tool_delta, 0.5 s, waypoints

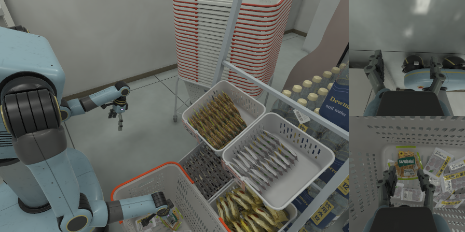R -27 1060 501, 17 96 22, 60 8 -80, 53. L -338 885 954, -28 95 -17, 53 0 -85, 104. Camera 1149, 0 65 76, 100 0 0

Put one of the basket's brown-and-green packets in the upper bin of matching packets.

R494501547506497498501 L500500500
